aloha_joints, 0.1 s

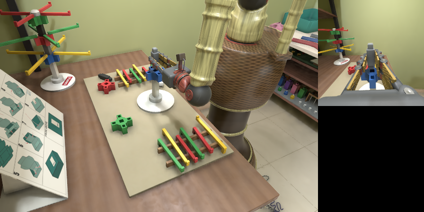R joints -44 46 24 94 -63 98 -14, 494 111 234, 27 -96 1, -96 -27 0, 24. Torso joints 261. Base. Camera 685 897 634, -20 -76 -62, -97 25 0
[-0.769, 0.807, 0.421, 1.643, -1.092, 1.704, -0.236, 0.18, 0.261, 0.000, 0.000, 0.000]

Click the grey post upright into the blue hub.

[-0.771, 0.811, 0.424, 1.642, -1.088, 1.700, -0.232, 0.00, 0.261, 0.000, 0.000, 0.000]
